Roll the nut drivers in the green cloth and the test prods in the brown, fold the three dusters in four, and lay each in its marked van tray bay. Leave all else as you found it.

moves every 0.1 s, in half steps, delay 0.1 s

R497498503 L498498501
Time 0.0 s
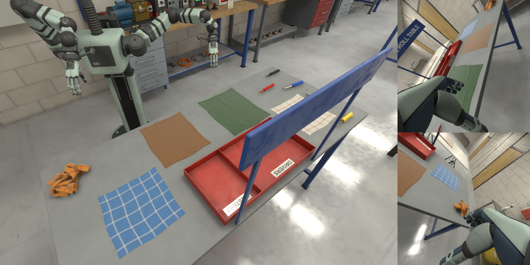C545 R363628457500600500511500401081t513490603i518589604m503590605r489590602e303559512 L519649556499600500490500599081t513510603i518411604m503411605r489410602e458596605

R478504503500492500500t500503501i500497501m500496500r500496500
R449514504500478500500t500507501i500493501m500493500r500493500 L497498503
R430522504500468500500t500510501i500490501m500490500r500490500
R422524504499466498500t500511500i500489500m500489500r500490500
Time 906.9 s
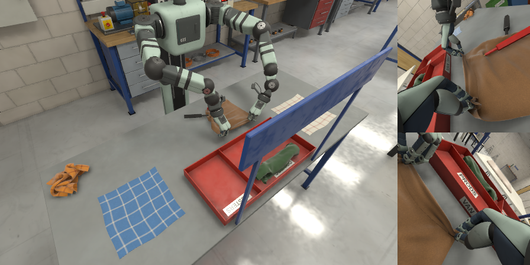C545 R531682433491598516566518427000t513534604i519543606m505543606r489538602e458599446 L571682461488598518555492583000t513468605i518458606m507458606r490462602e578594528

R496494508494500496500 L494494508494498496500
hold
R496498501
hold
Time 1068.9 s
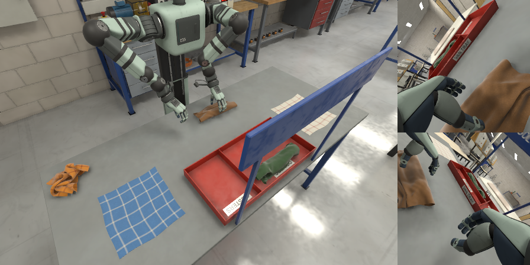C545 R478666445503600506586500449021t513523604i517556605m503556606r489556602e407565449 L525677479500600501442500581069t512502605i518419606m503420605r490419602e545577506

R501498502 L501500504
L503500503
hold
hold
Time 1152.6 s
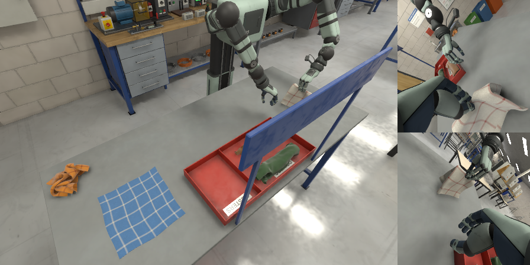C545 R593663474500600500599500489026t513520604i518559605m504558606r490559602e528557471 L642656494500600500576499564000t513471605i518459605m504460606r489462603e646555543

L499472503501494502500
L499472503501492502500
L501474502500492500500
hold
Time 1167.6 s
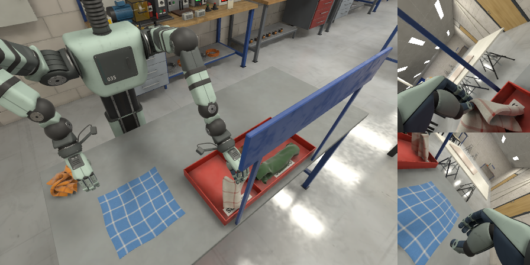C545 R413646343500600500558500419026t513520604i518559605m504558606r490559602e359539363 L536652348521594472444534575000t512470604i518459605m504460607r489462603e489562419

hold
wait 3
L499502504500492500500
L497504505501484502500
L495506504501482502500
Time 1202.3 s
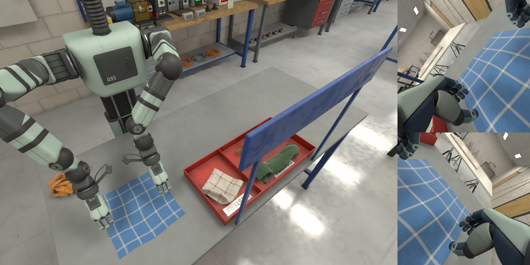C545 R421677325499600500557500418034t513516604i518563605m504562606r490563602e375566349 L463678354499600501443499582034t512484604i518437605m503438606r490437602e476580411

R501526504e508512498 L501528502e506532500
R501528502e507530496 L501528502e515540506
R501520502 L501518504e511528503
Le502508499
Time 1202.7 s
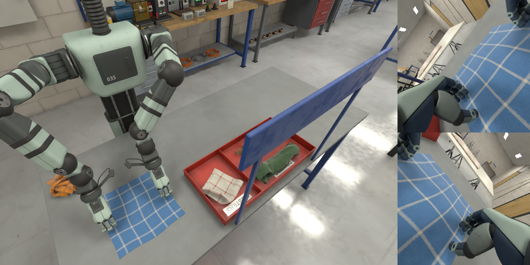C545 R421683325499600500557500418034t513516604i518563605m504562606r490563602e377571348 L463684354499600501443499582034t512484604i518437605m503438606r490437602e478586411

hold
hold
hold
hold
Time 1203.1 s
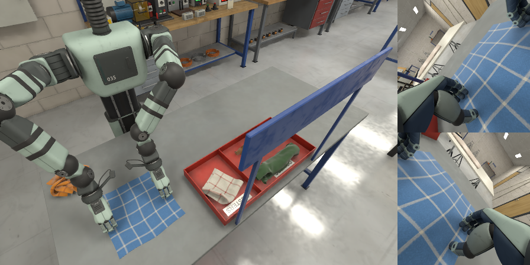C545 R421684325499600500557500418034t513516604i518563605m504562606r490563602e377572348 L463685354499600501443499582034t512484604i518437605m503438606r490437602e478587411

R501500502 L501500502
R501502502 L501504504
R499504504 L501506504501500502500
R499504504 L501506502
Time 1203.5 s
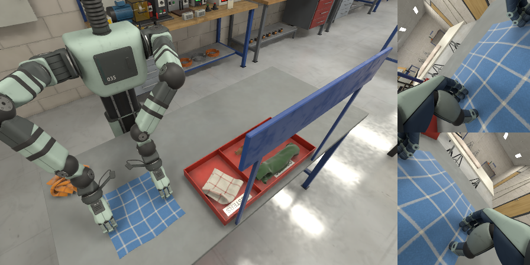C545 R421685325500600500557500418034t513516604i518563605m504562606r490563602e377573348 L463685354499600501443499582033t512484604i518437605m503438605r490437602e478588411

R501506502 L499506504m500499500
R501506502
R499506503
hold
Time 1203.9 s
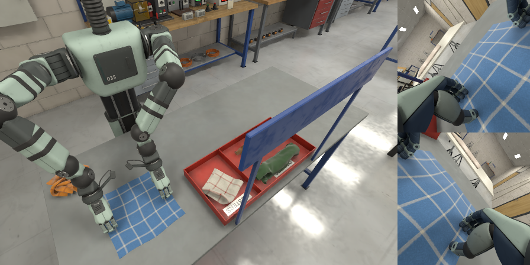C545 R421685325500600499557500418034t513516604i517562605m503562605r490563602e377573348 L463685354499600500443499582034t512484604i518437605m503438605r490437602e478588411

Rm499501500 L501508504
Rm499502500 Lm500499501
L499506504
hold
Rm500501500
Lm500498501
Ri501501500
L499506504500500500500
Rm501501501 L499506504497500499500
L499506504497500499500
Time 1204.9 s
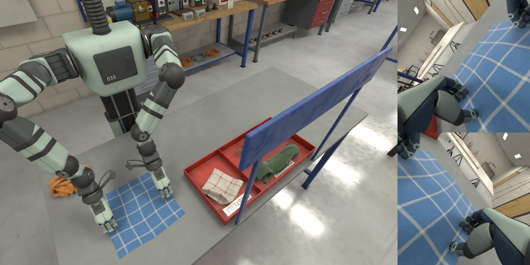C545 R421685325500600500557500418034t513516604i518563605m503563605r490563602e377573348 L463685354500600500443500582034t512484604i518437605m503438605r490437602e478588411

Rt500500501
Lm500498501
hold
R499504503
Ri499500500 Lt501501500
L501508504
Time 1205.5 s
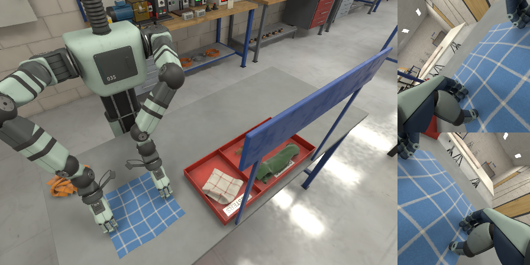C545 R421685325500600500557500418034t513516605i518563605m504563605r490563602e377573348 L463685354500600499443501582034t512484604i518437605m503437605r490437602e477588411

Rm499500500
Rt500500499
hold
hold
R499506503 Lm500497502
L499506504t501501501
Ri501500500m500501501
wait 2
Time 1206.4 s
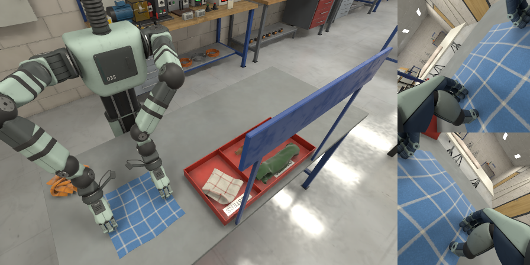C545 R421685325500600499557500418034t512516604i518563605m503563605r490563602e377573348 L463685354501600499443502582034t513484605i518437605m504438606r490437602e477588411

Rt501500501
Lm500496501
Ri500500501m501501501
hold
Lm500497500
hold
Ri500500499 Lt500501500
Rm500501500
Rt500505500i500494500m500496500r500496500 L501506502t500496500i500503500m500503500r500503500
Rt500506500i500496500m499495500r500495500 Lt500495500i500505500m500505500r500504500
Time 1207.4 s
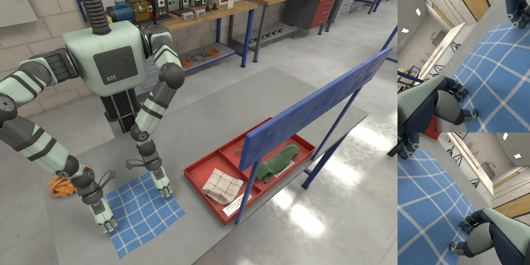C545 R421685325500600500557500418034t513516605i518562605m504563605r490563602e377573348 L463685354500600499443501582034t513484605i518437605m504437605r490437602e477588411

Rt500506500i500496500r500495500 Lr500504500
R499506503t500507500i500494500m500495500r500495500 Lt500494500i500505500m500505500r500504500
Rt500507499m500495500r500495500 Lt500494500i500505500m500505500r500504500
Rt501507499i500495500m500495500r500495500 Li500505500m500505500r500504500
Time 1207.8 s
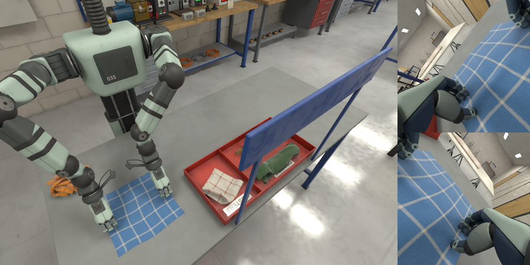C545 R421685325500600500557500418022t512521605i518555606m503556606r490556602e377573348 L463685354500600499443501582023t512479605i518444605m504443605r490442602e477588411

Rt501507500i500494500m500494500r500495500 Lt500494500i500505500m500505500r500504500
R499504503t501506500i500494500m500494500r500495500 Lt501494500i500505500m500505500r500504500
Rt500505500i500494500m500495500r500495500 Lt501493499i500505500m500505500r500504500
R499506503t500506500i500493500m500494500r500495500 Lt501493499i500505500m500505500r500504500
